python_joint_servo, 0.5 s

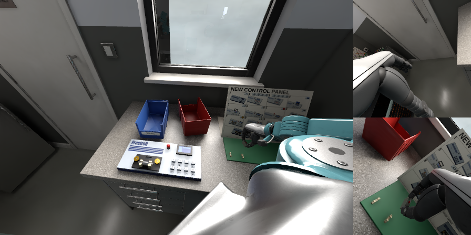R joints 74 135 -110 136 36 -31 60, 187 -526 105, 0 0 -100, 88 -48 0, 12, tips 15 28 124, 15 66 125, 6 45 63. L joints 71 65 -31 124 74 -104 45, 419 320 352, 0 0 -100, -100 0 0, 96, tips 15 12 123, 21 -106 124, 4 -106 125. Torso joints 412. Base. Head -37 41. Camera 104 -51 567, 60 -45 -66, -60 -80 0
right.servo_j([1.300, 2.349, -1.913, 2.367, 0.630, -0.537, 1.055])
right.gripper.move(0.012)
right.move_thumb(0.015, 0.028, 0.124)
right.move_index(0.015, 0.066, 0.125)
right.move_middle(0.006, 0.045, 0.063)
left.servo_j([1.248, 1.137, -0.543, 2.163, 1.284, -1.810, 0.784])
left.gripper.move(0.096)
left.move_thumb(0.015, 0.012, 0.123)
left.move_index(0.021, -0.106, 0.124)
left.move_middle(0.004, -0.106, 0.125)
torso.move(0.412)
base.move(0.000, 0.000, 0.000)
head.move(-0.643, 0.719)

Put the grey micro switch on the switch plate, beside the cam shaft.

right.servo_j([1.285, 1.980, -1.805, 2.473, 0.634, -0.640, 0.940])
right.gripper.move(0.000)
right.move_thumb(0.016, 0.041, 0.121)
right.move_index(0.017, 0.053, 0.122)
left.servo_j([1.249, 1.137, -0.542, 2.161, 1.285, -1.810, 0.784])
